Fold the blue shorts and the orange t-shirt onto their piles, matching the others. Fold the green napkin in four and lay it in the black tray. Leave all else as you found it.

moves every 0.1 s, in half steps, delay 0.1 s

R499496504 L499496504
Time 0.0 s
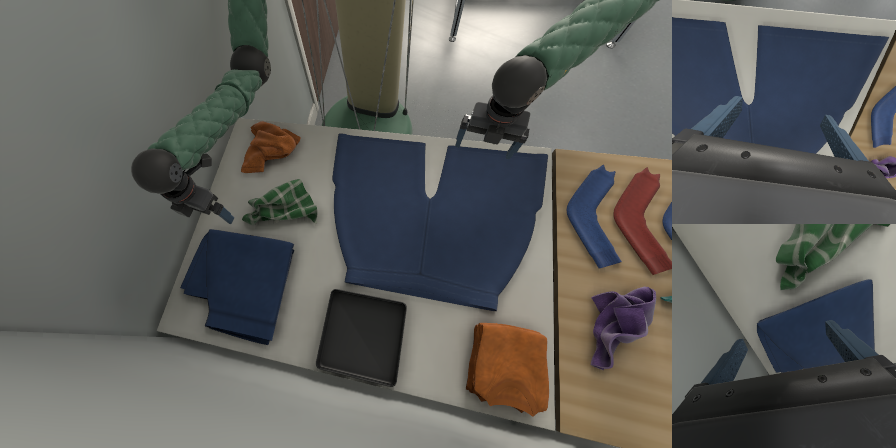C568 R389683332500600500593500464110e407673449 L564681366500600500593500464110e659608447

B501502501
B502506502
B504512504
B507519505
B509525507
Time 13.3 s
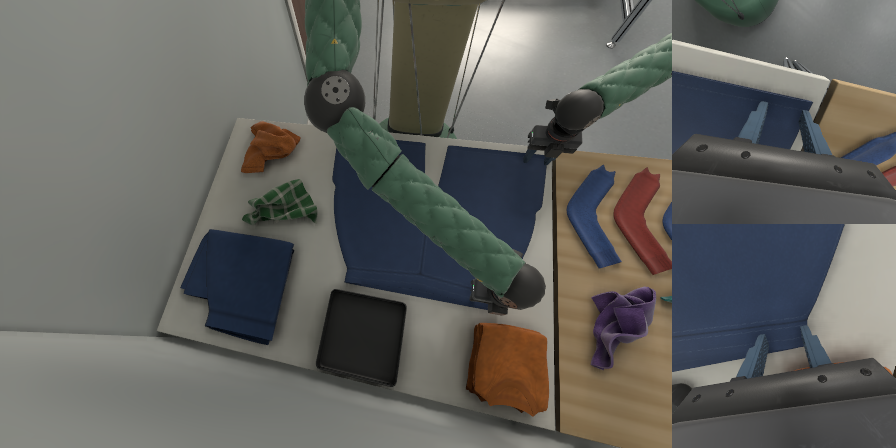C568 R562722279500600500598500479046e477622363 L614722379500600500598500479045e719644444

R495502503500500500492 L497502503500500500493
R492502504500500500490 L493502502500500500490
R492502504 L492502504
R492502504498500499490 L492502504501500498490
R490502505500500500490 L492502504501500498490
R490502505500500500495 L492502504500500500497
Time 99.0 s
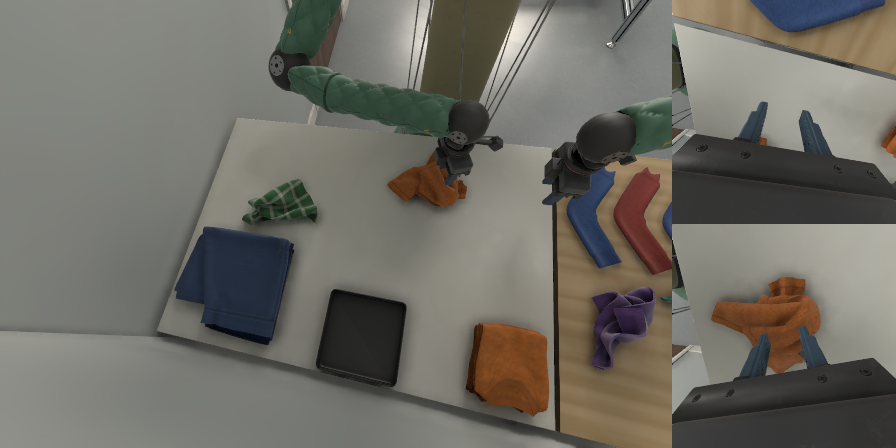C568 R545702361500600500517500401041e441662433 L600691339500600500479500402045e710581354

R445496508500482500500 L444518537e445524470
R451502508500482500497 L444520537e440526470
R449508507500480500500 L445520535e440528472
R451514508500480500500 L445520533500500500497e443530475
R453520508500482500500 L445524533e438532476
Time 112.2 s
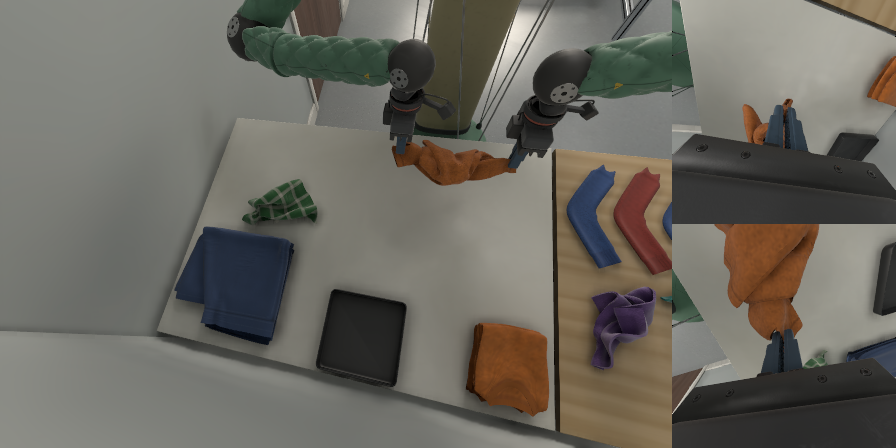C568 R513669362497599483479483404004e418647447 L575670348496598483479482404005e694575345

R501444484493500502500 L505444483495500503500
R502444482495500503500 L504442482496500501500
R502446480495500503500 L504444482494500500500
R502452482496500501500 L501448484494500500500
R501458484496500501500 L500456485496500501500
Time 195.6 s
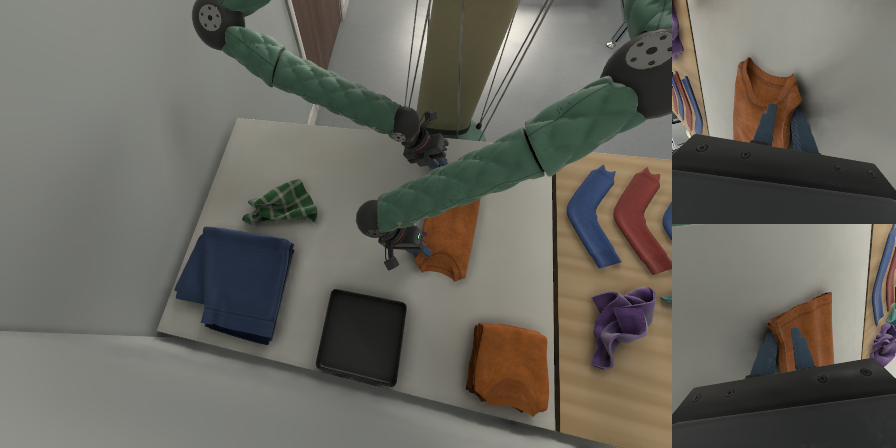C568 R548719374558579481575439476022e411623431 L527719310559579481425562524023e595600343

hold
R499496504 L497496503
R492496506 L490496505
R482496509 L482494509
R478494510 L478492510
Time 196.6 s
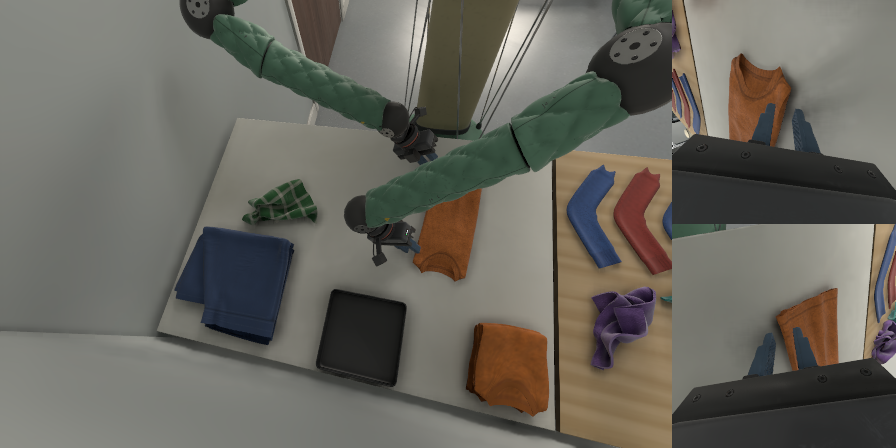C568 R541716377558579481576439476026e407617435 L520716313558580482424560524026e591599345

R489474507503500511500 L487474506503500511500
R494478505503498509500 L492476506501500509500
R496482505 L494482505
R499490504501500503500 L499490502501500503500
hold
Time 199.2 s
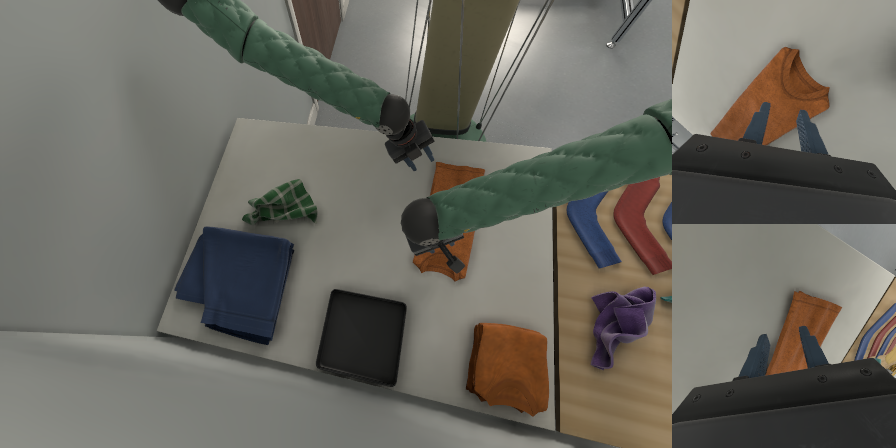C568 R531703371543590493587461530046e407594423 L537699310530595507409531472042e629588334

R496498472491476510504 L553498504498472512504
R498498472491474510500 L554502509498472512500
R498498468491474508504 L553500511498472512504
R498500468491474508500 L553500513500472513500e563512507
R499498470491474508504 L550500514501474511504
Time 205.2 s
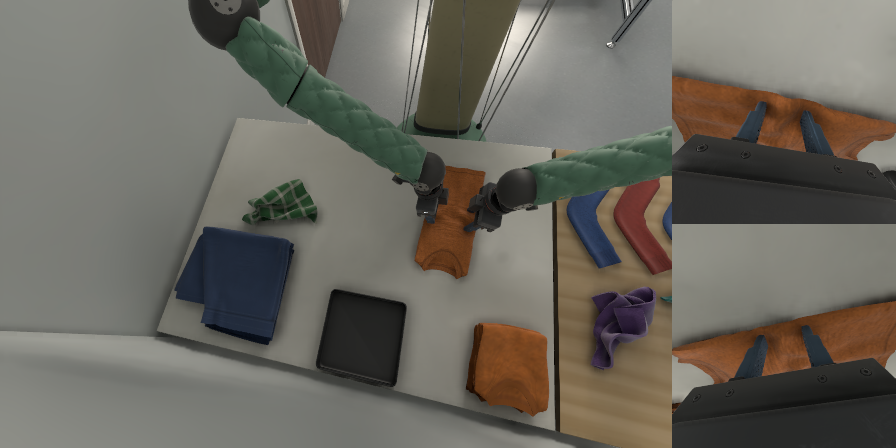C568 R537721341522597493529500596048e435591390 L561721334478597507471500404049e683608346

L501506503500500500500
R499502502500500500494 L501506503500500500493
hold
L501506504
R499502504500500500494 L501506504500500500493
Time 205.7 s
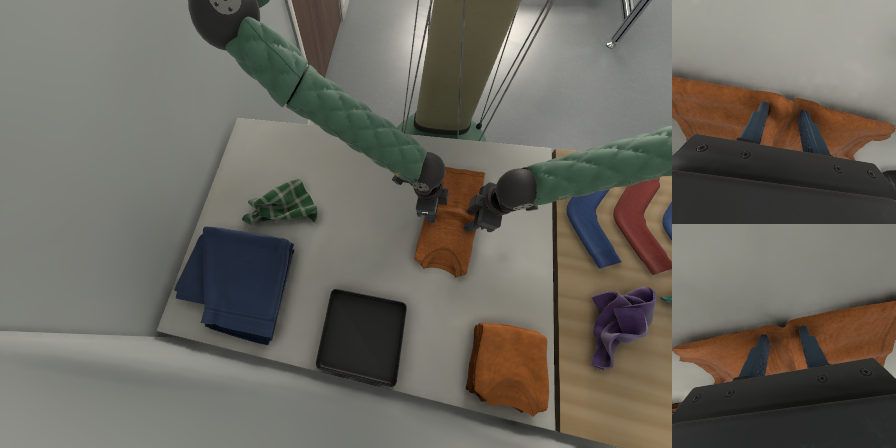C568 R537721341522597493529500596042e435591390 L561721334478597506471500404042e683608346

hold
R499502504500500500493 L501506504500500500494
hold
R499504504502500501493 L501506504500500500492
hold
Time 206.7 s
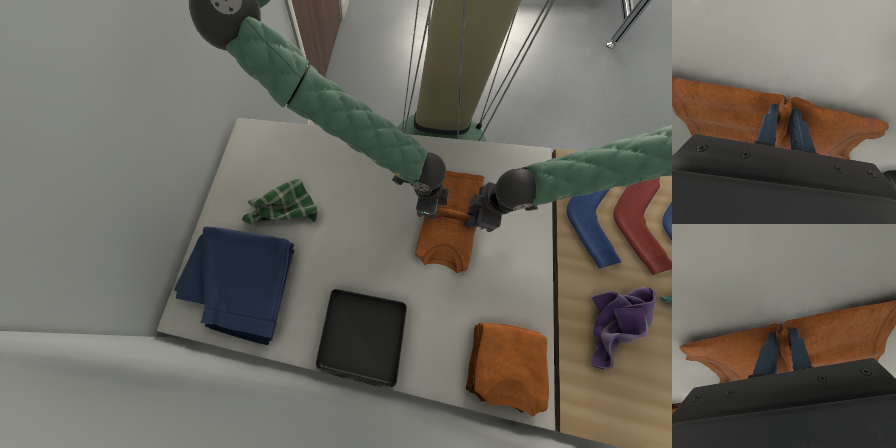C568 R537721341521597494529500596018e435591390 L560721334479597506470500405018e683608346

R499504504500500500493 L501506504500500500493
hold
hold
hold
R499504504500502500495 L501506503502500501495
hold
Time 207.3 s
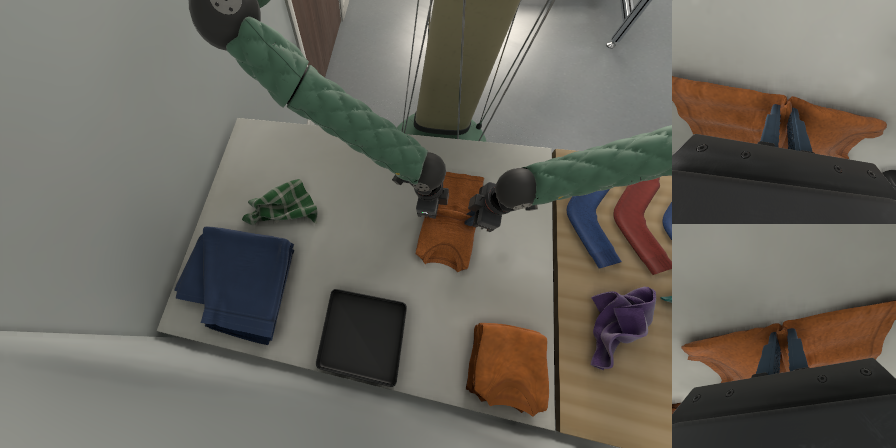C568 R537721341521597494529500596012e435591390 L560721334478597506470499405012e683608346

R499504504500500500500
hold
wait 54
R499498504 L501502504
R499494504 L501496504
R499486502 L501488503e491494495
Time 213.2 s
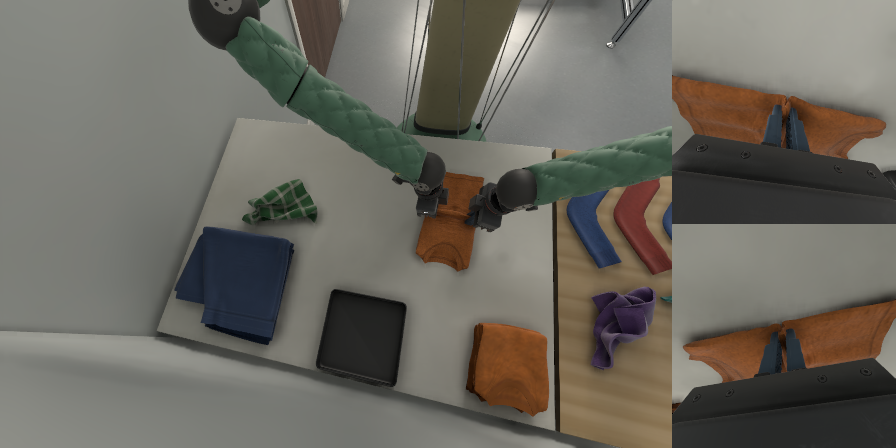C568 R537721341522597493529500596008e435591390 L560721334478597507470500405008e683608346

R501476503 L501480503
R501468504 L501470503
R501464504 L501464504
R499458502e501480496 L499458504
R501456503e501478496 L499454502
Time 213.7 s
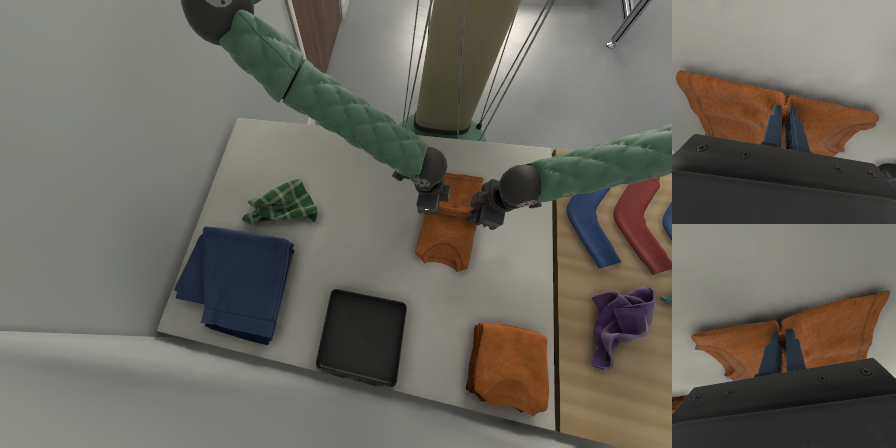C568 R537715341522597493529500596008e433587391 L561715334478597507470500405008e685605346

R501454503e499474497 L502452501
R500450500 L500450500
R499448502498500499500 L499448502498500499500
R499446502496500501500 L499446502496500501500e502472494
R497444501495500503500 L500444500493498502500
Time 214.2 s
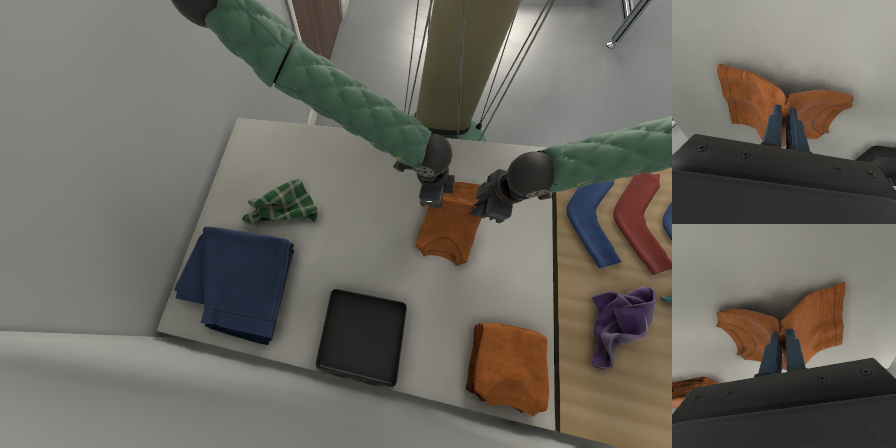C568 R537703341522597493529501596008e431579392 L561703334478597507470500404008e687598345

R501442498493498502500 L500442500493498502500
R501442498493498502500e497470501 L501442498491500501500
R501442498491500503500e499468502 L501442498491500501500
R501444496491500503500e500468500 L501444498491500501500
R501450496493498502500 L501450498493498502500
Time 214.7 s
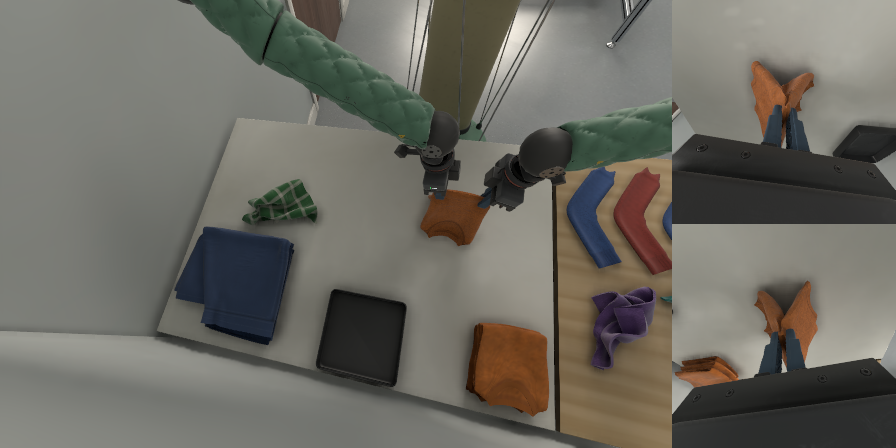C568 R537690340520597488528506596008e428569394 L561690334477597500471493404008e691590345

R501456496493498502500 L499456497492498504500
R499460496491500503500 L499460496491500503500
R500466494486500504500 L502466494486500504500
R503468490482498505500 L503468490482498505500
R506470487480498504500 L506470487479498506500
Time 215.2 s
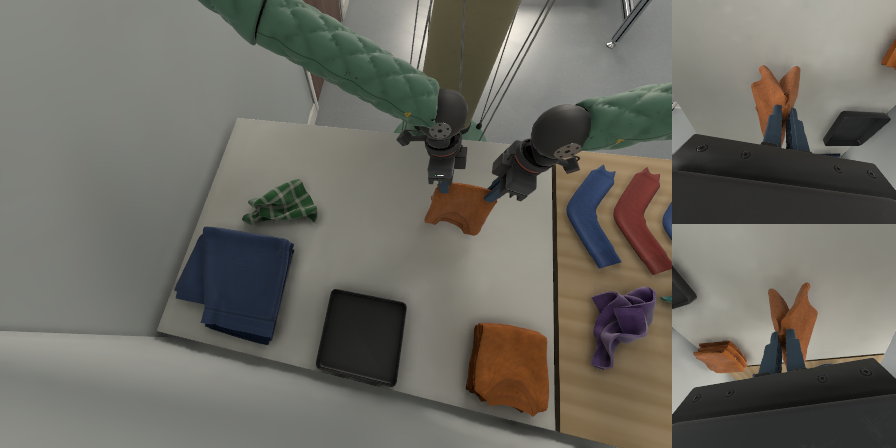C568 R537677338517596478527517595008e427563396 L561678332474596491472483405008e695585346

R507470483479498506500 L507470485480500504500
R509472480479498506500 L508472482480498504500
R510474476480500504500e517498486 L509472478479498506500
R510476474482500505500 L512476475481498507500e517496507
R513476473482498505500 L513478473482498505500
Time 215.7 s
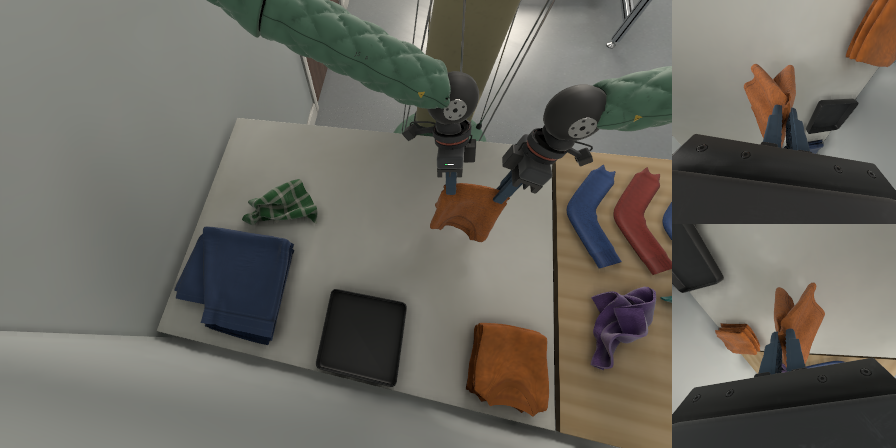C568 R539670333513591461525535590008e428561395 L563670327469591473475465410008e700584349

R515478471482498505500 L513478473482500505500
R512486475482498505500 L514484475482500505500
R512488476482498505500 L514486475484498503500
R511488478484500503500 L511490478486498504500
R509490480489500503500 L508492482487498502500
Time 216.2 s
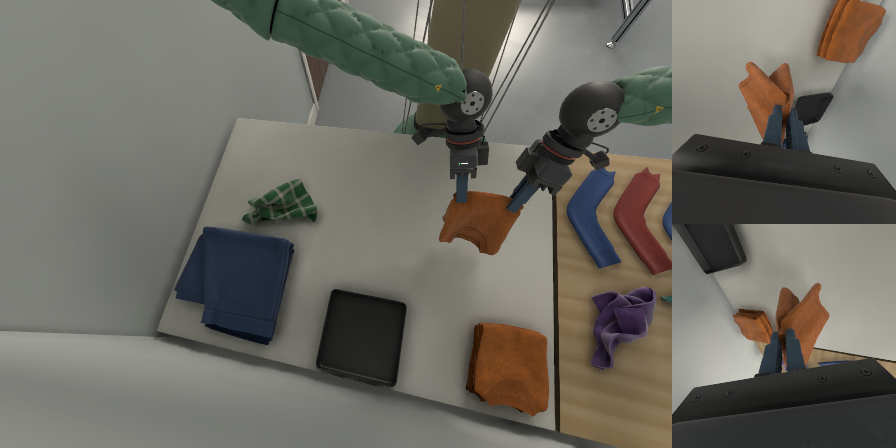C568 R542666325510584447521550584008e431562392 L566666319466584459478450416008e706583352

R507494483491500501500 L507494485489500503500
R504496489493500502500 L506494489491500501500
R502498492493500502500 L504496493
hold
hold
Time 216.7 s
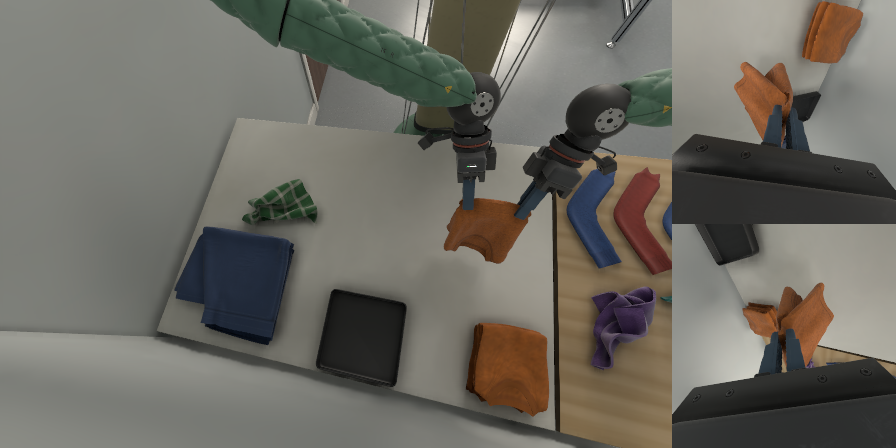C568 R544665321508580441520557580008e433564390 L569665315464580452480443420008e708584353

R499496504
hold
L499498502
hold
L497498501
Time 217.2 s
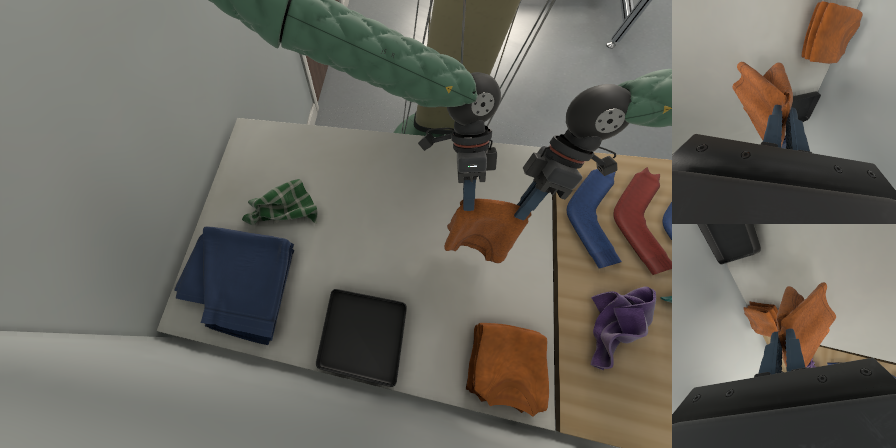C568 R545665320508580440520558579008e433564390 L569665314464580452480443420008e708584353

hold
hold
hold
hold
hold
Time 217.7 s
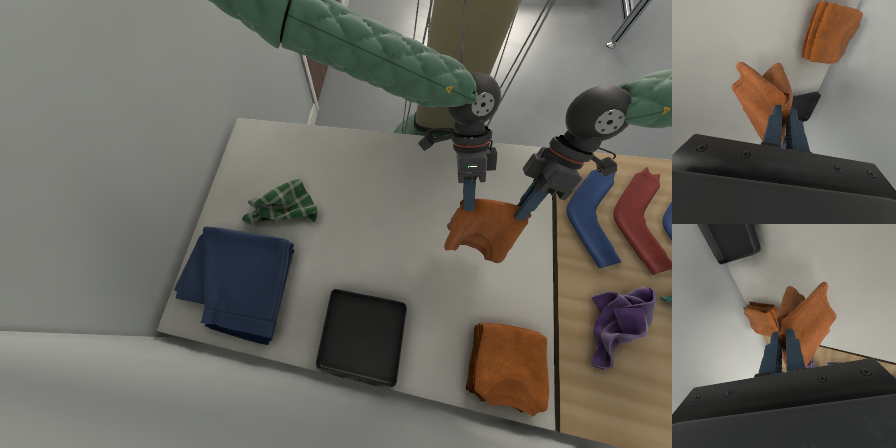C568 R545665320508580440520558579008e433564390 L568665314464580452480443420008e708585353

hold
hold
hold
hold
hold
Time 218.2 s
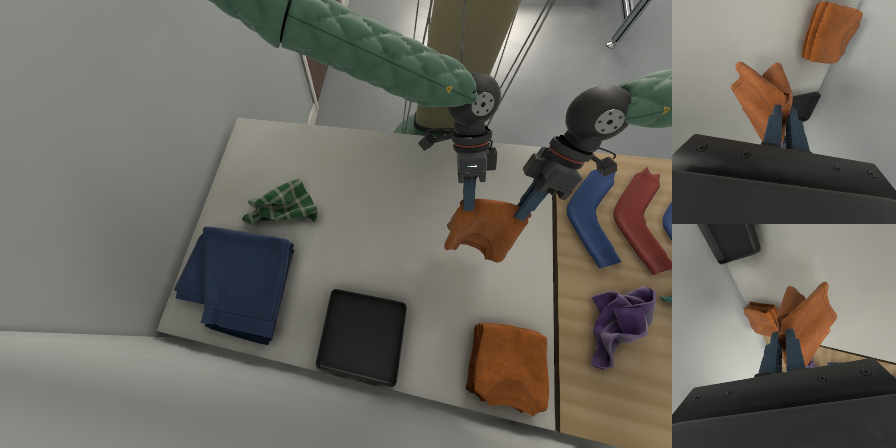C568 R545665320508580440520558579008e433564390 L568665314464580452480443420008e708585353

hold
hold
hold
R501496498 L501496498
R502496492 L502496492497500501500
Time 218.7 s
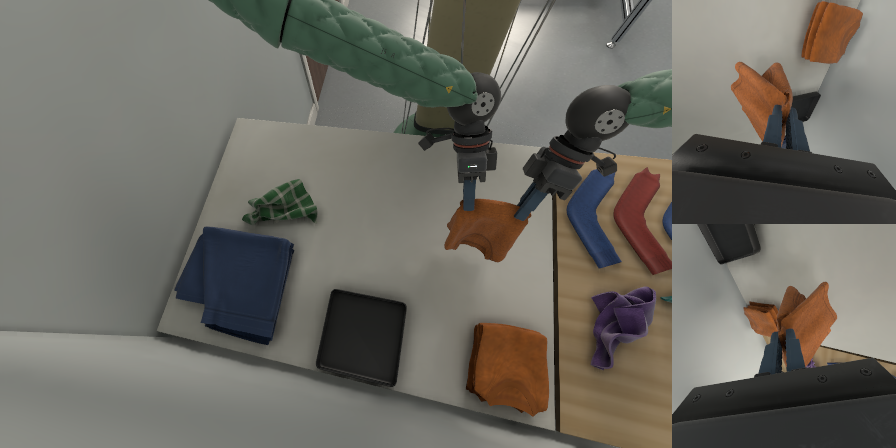C568 R545665320508580440520558579008e433564390 L568665314464580452480443420008e708585353

R505496485 L504496487
R506498481e517500486 L506496481
R508496475498498499500e519498485 L508496475
R509496471 L509496471498498499500
R510496468497500501500 L510496468
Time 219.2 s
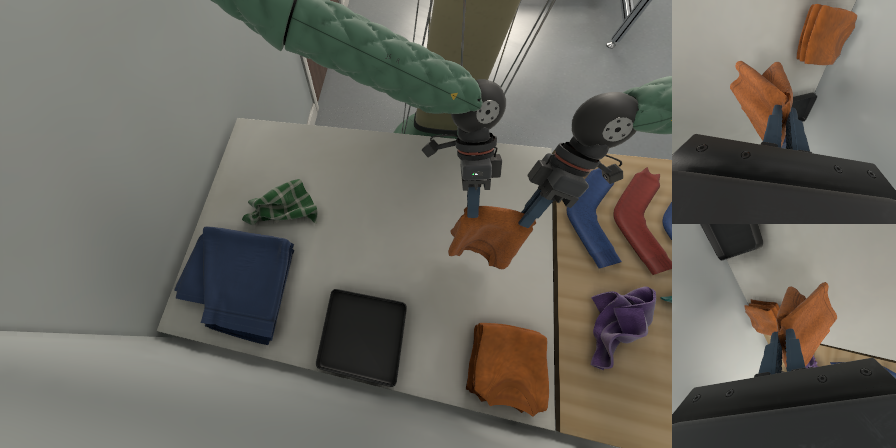C568 R546665315508580440520558579008e436563387 L570665309464579451480442421008e709584354

R512496462497500501500 L512494462497498501500
R514494456496498501500 L514494456496500501500e495494496
R512494449 L516494450496500501500e491494495
R513494447 L514494448496498501500e490492493
R514494444496500501500 L514496444e490498493
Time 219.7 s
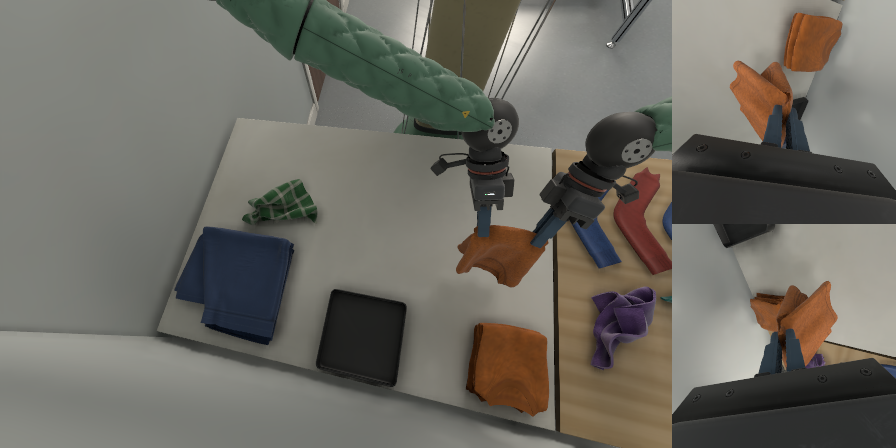C568 R550664304508578438518560578008e442563383 L573665298464578449481440422008e710582354

R512496441496498501500 L512496441e488502492
R512494441 L512494441496498501500e483496488
R510494442496498501500e539506477 L511496445e481498488
R510494442e541508475 L510494442496498501500
R509492440496500501500e541506477 L507490439
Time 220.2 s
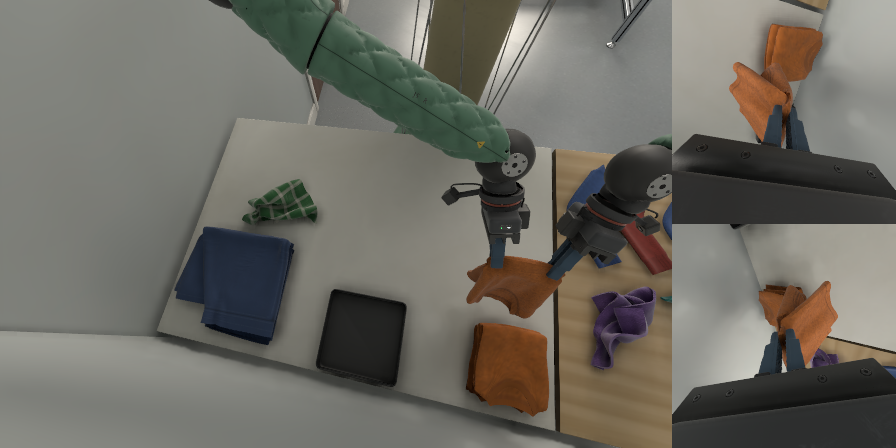C568 R553664288508577437517562577008e450564378 L577665282464577447482438423008e709581353

R508498442 L506498443496500501500
R504496442496498501500 L506498443496500501500
R502492440 L504492440496498501500e466496481
R502498442 L502496442
R502496442498500499500 L501496444
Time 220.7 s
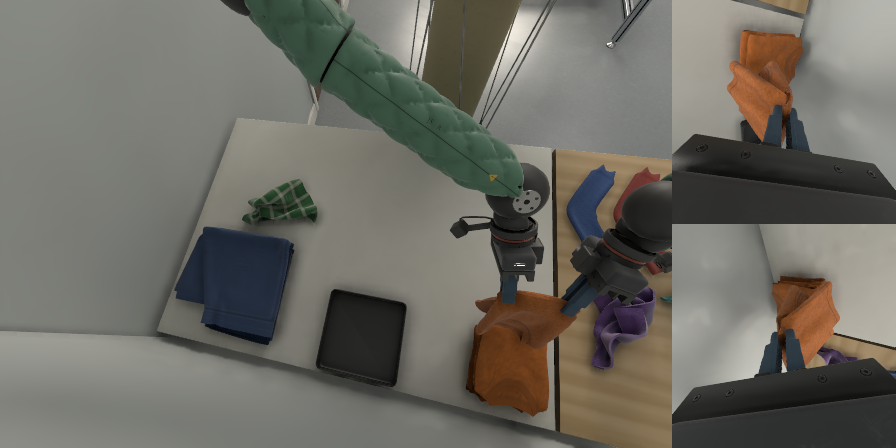C568 R555664271508575435516564575008e458564373 L579664265464575444484436425008e705580351

R502498442 L502498442
R500496441498498499500e549518478 L502496442
R500498439e553518477 L500496439500498500500
R498498441e553520479 L498498441
R497498442 L498496441498498499500
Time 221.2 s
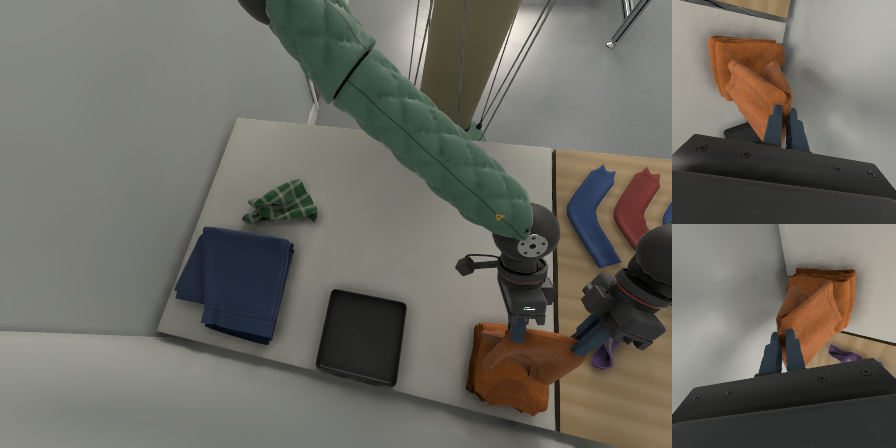C568 R556664254509575434515564575008e467566369 L579664249464575444484436425008e698579347

R495498442 L495500442
R495500442 L495500444
R494498441 L492500445e435512473
R492500445500498500500 L492500445e435514475
R489500448 L490500446e432520476
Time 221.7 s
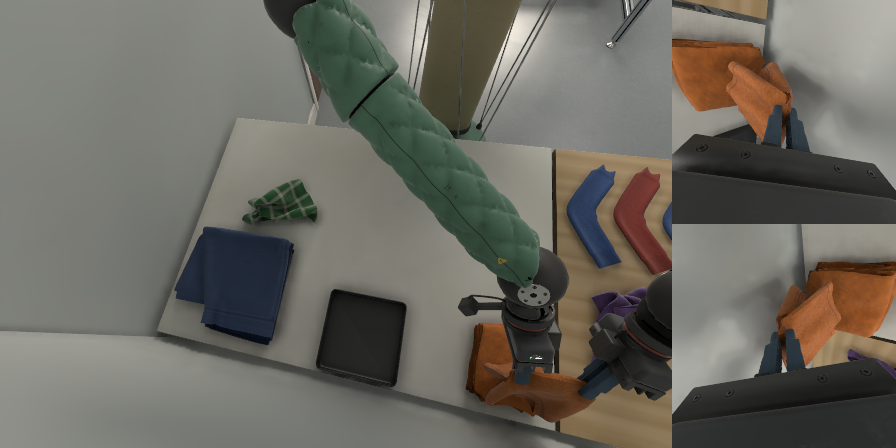C568 R555665237509575434515564575008e477570365 L579665232465575443485436425008e688579343

R489504455 L492504453500498500500e433522479
R490506459 L489506461
R493508470 L493510470
R495512484 L495512484
R496514492 L498514493
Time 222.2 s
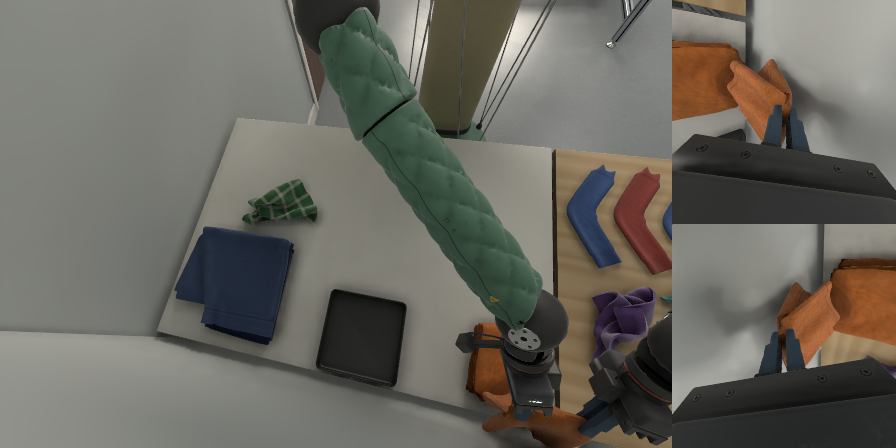C568 R552667224510575435515564576008e486576363 L576668220465575444485436425008e677581339

R498516499 L496514499498500499500
R499516504 L497516501
R498510506 L499512504
R498504506 L498506506
hold
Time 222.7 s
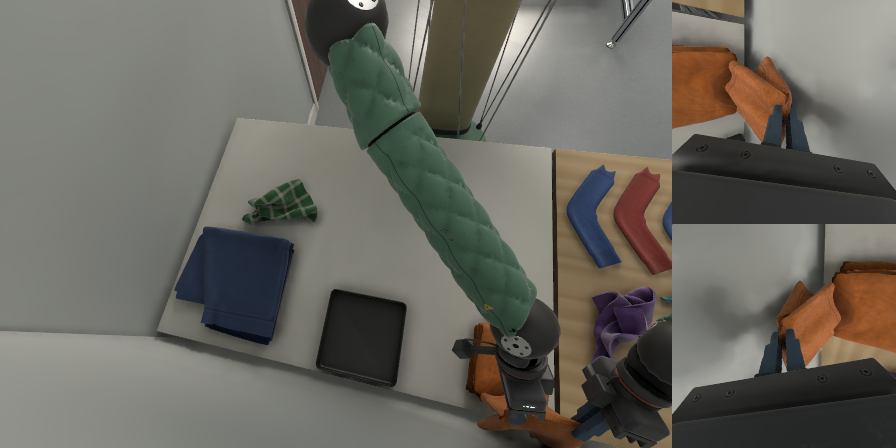C568 R552672223510575435515564576008e488581363 L576673218465575443485436425008e675584339

hold
hold
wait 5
R498496506497500501500
L499498504497500501500
R498498506496500501500 L499498504496500501500
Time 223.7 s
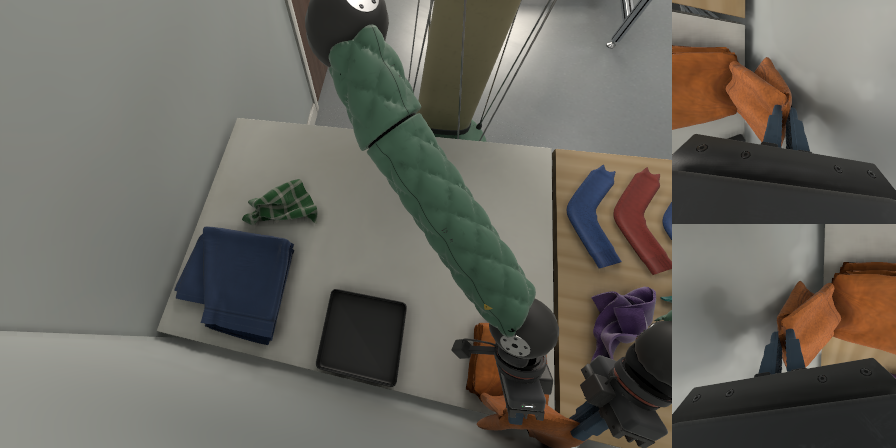C568 R552673223510575435515564575008e488581363 L576673218465574443485436425008e675585339

R498500506494500500500e529524495 L498500506494500500500
R498500506491500501500e527524496 L496500505491500501500
R500498506491500501500 L498502508491500501500
R498502508491500503500 L499502508489500501500
R497504510489500503500 L499502508489500501500
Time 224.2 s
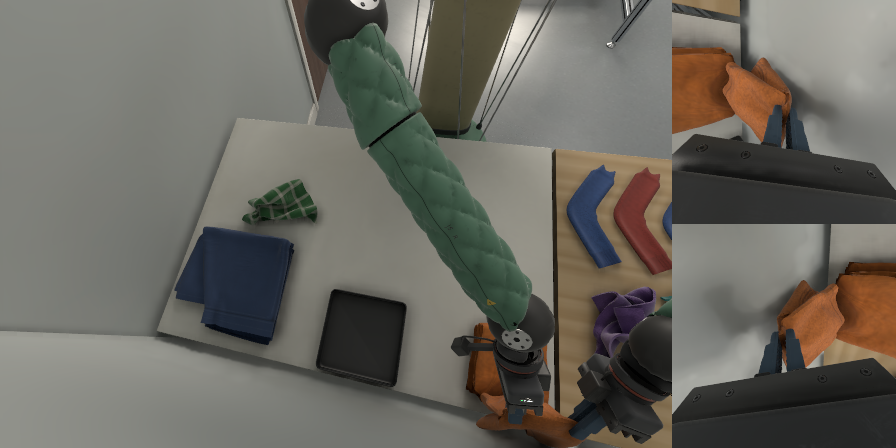C568 R552674223509571430514569571008e488580363 L576674218464571439486431429008e676587339

R500504515489500501500 L498504514491500503500e485522500
R500504519491500501500 L498504518491500503500
R502502526491500501500e511524497 L502504526491500501500
R504506533491500501500e506522500 L506506533492500499500
R504504535493500502500e504524499 L506502535494500500500
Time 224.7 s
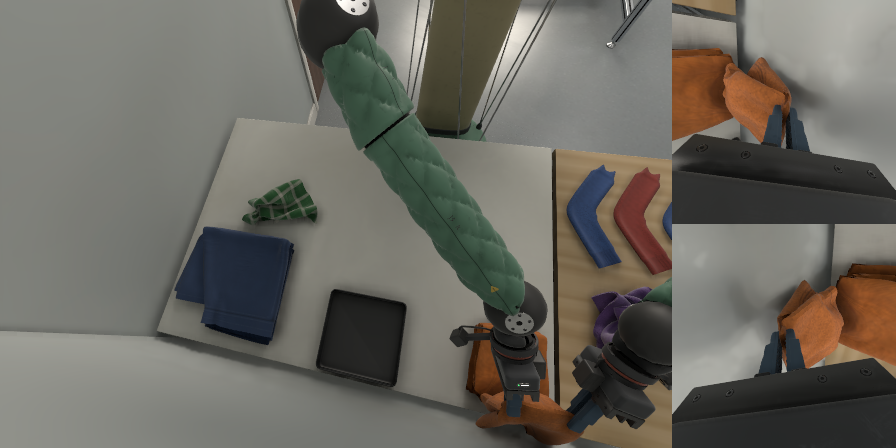C568 R552675225508565424512575565008e484582364 L576675221463564433487425435008e681591342

R506504535496500501500 L504502535495500503500
R504504533 L502504532496500501500
R502506532497500501500 L502506532496500501500
R503506530496500501500 L504506528
R505508531 L505510531497500501500
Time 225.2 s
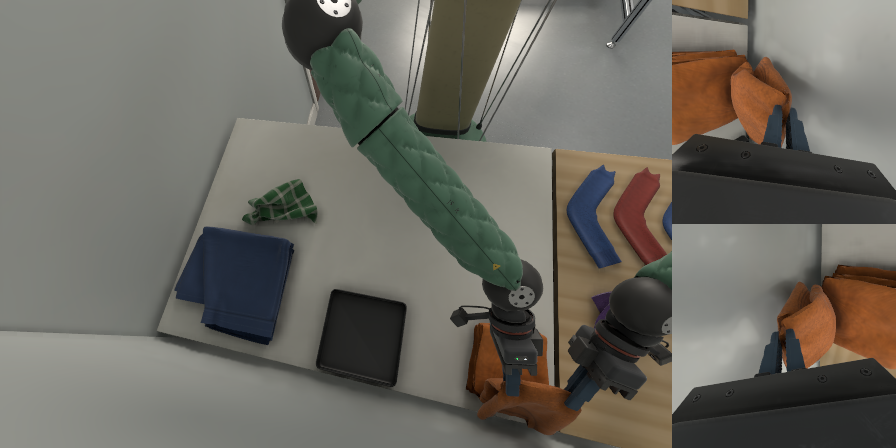C568 R554677233507561421512578562008e478583366 L578677228463561430488422439008e689597345

R504508528496500501500 L504506528496500501500
R504508528 L505508531
R503510530 L505510529
R504510528498500499500 L501510530497500501500
R504514528 L504514528496500501500
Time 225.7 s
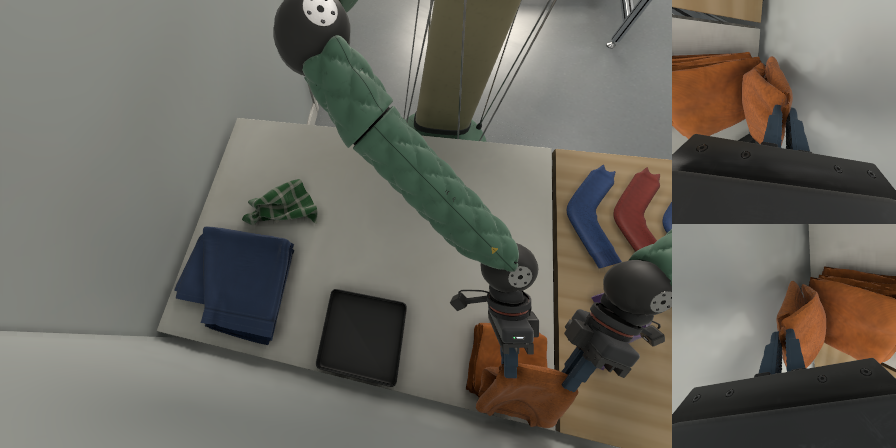C568 R555679240507559420511580560008e474587367 L580679235463559429488421440008e694602349

R504514527497500501500e513524500 L504514527
R502512526496500501500e513522498 L505514525
R502514526e513526498 L503512524497500501500
R500518525 L502516526
R503516524 L500518525498500499500
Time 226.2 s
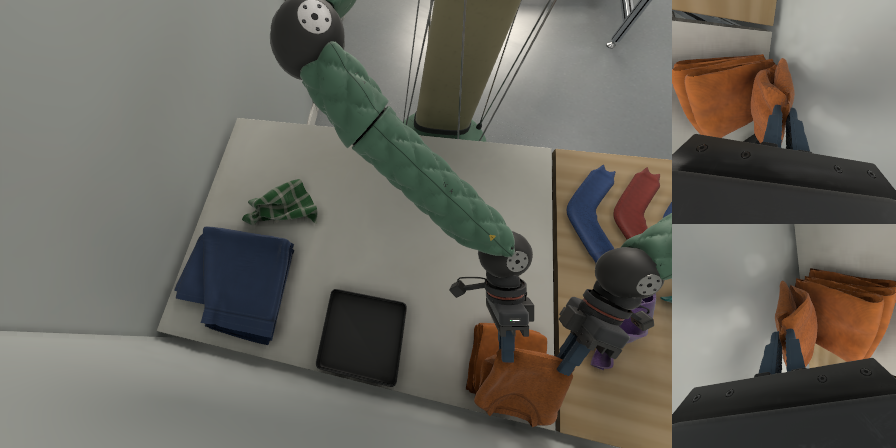C568 R557684247507557418511581558008e472591369 L581684242462557427489419442008e698608353

R505520525497500501500 L501518523
R503520522 L503520524498502499500
R502520520 L504520520
R502520520 L503522518497500501500
R503522518498500499500 L501522517e485522500
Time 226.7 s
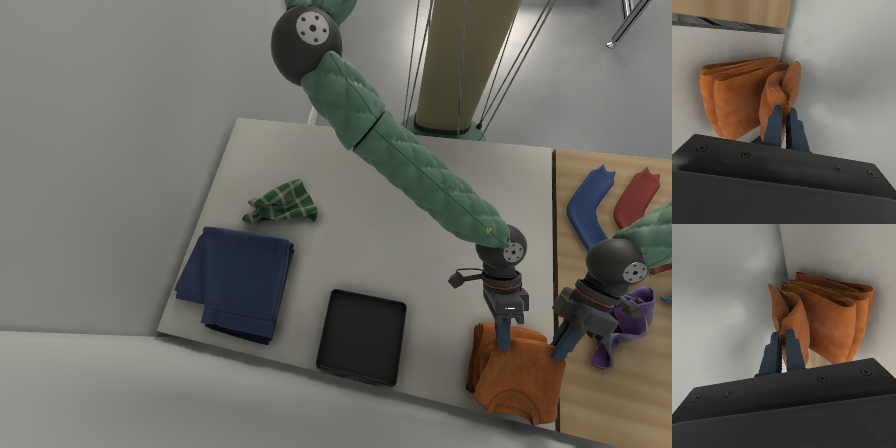C568 R558690252506556418511582557008e470596370 L582690247462556427488418443008e700613356

R501522515 L501520515
R500520515 L502518513
R498518512 L500520513
R499514508e520516498 L499514508
R499512508 L499510508
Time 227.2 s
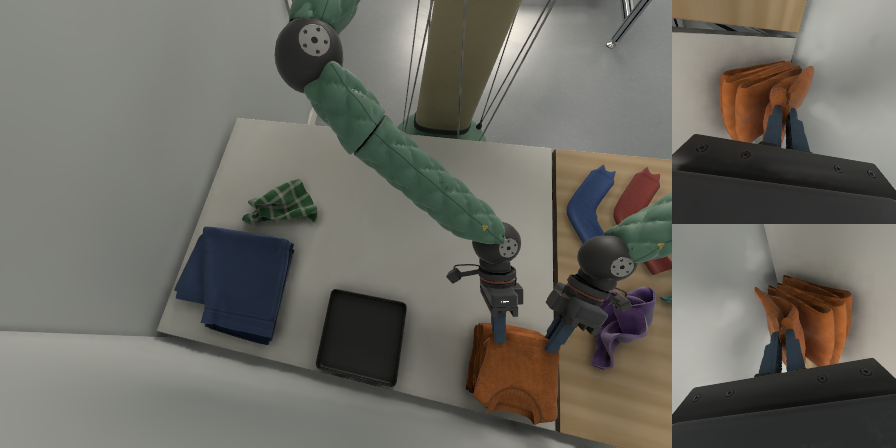C568 R559696255506556417511582556008e470601372 L583696250462556426489418444008e701617358

R500508506 L500508506
R498506506 L500506506
R499500504
hold
hold
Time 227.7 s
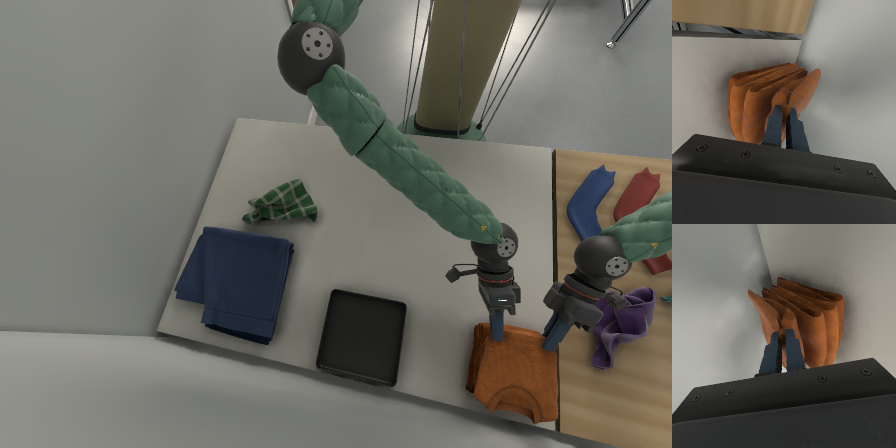C568 R559699256507556417511582556008e471602372 L583699251462556426489418444008e701619358

hold
hold
L497496503
hold
hold
L499496504
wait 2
R499502504 L499500504
R499506504 L499506504
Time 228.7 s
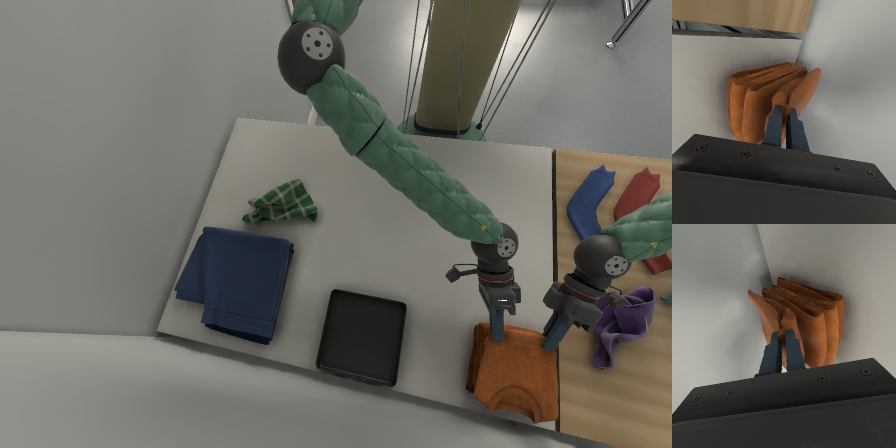C568 R559699256506556417511582556008e471602372 L583699251462556426489418444008e701619358

R498510506 L498510506
R498512506 L498512506
R500514506 L500512506
R500512506 L500514506
R500510506 L500512506
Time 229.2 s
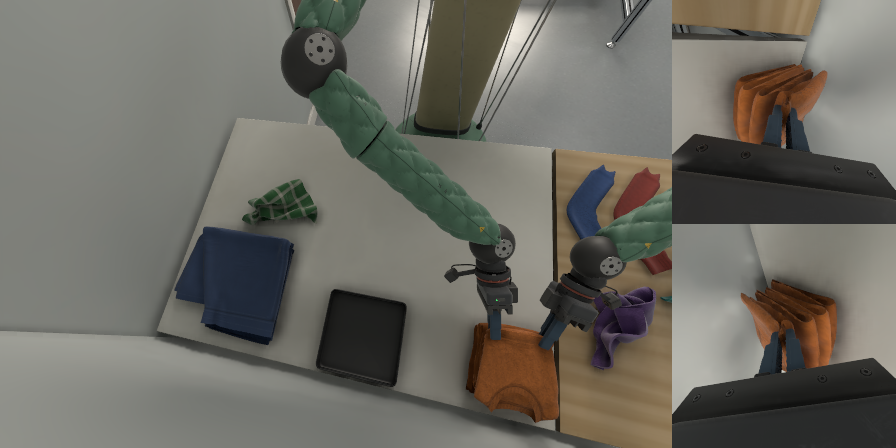C568 R559703257506556417511582556008e471605372 L583702252462556426489418444008e700621359

R498508506500500500504 L498508506501500498505
R499502504 L497500503
R497496501500500500508 L497498501500500500509
R498496499 L498498499
R499494497500500500509 L499496497500500500508
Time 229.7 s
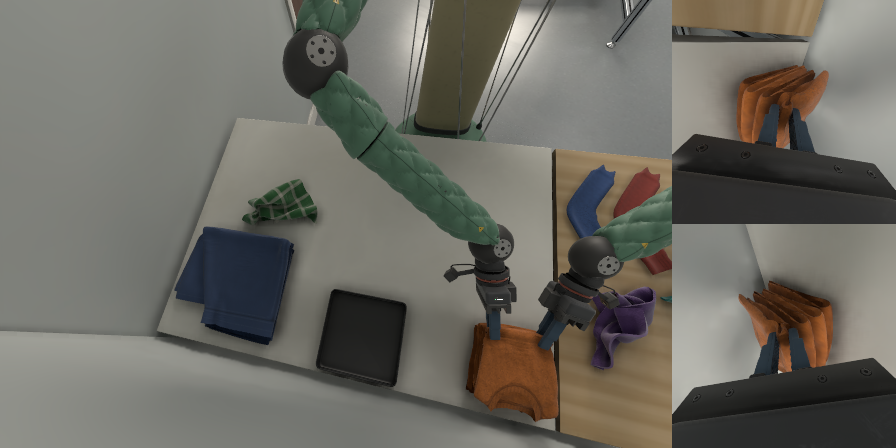C568 R559704257506556417511582556016e472607372 L583704252462556426489418444016e700622359

R499490497 L497492497
R498492499 L496494499
hold
L499494502
hold
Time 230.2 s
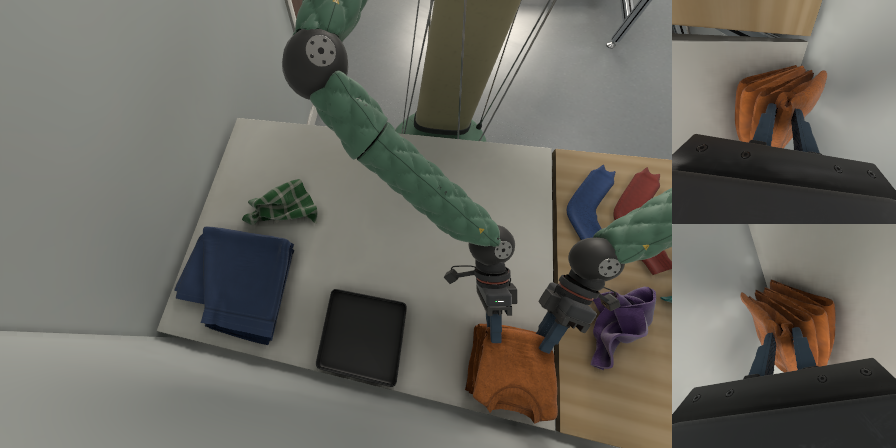C568 R559703256506556417511582556024e472606372 L583703251462556426489418444024e700622359

hold
hold
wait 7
R500496506 L499496508
R500496513 L500496513
R502492521e509500497 L502494521
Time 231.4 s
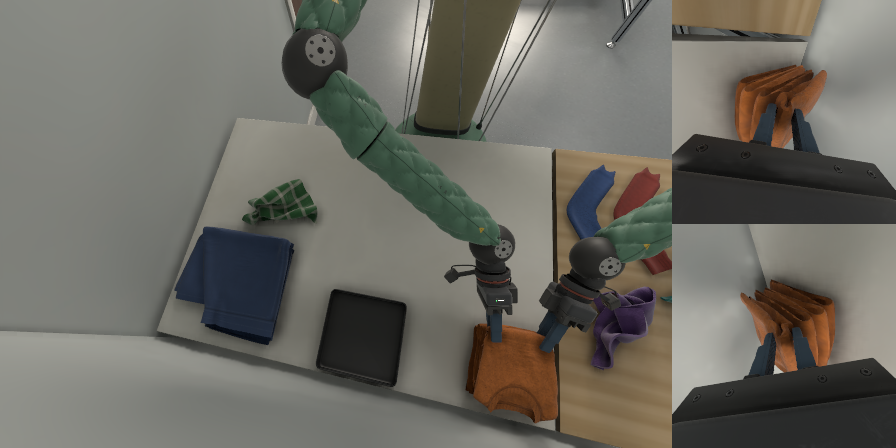C568 R559703257506556417511582556024e472606372 L583703252462556426489418444024e700622359

R502490526 L504490528
R504488528 L505488531
R503490530502500501500 L504488528500500500503
R504488528503500499500 L502486528503500499500
R504486528504500499503 L504486528504500499500
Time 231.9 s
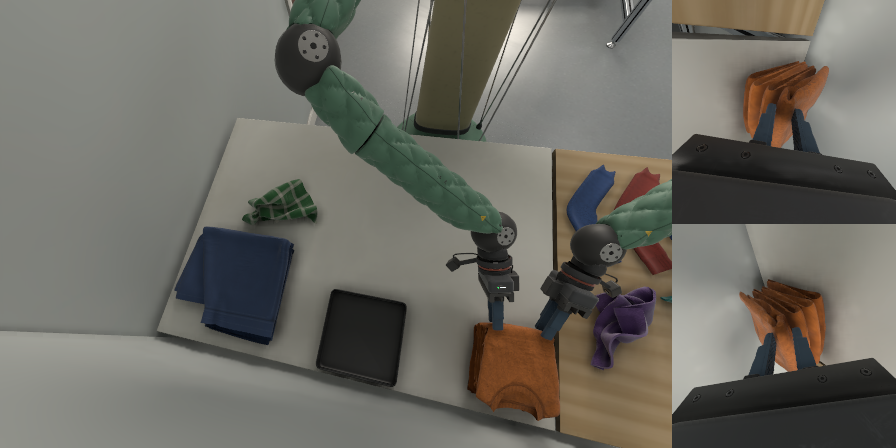C568 R560701263506556418511582557024e469604373 L584701259462556426489418444025e704622362

R504486528506500500500 L504484527506500500500
R503482524504500499500 L504484527507500498500
R504486520504500499500 L502484520
R500488515504500499500e509492492 L501490515503500499500e493488489
R499486510507500498500e511486491 L502488507505500497503
